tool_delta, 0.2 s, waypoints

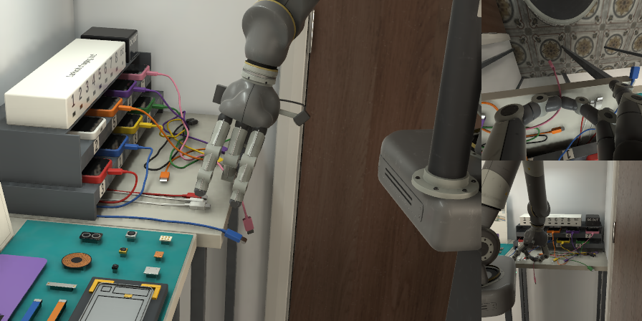R 5 547 1207, -22 96 -15, -19 -19 -96, 0, tips 0 -12 159, 30 95 176, 0 7 161, -30 95 177. Base. Camera 1415, 2 39 92, 100 -4 0

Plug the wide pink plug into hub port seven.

R480509505500501500500t500516489i500500500m500476483r500500500 B500500500
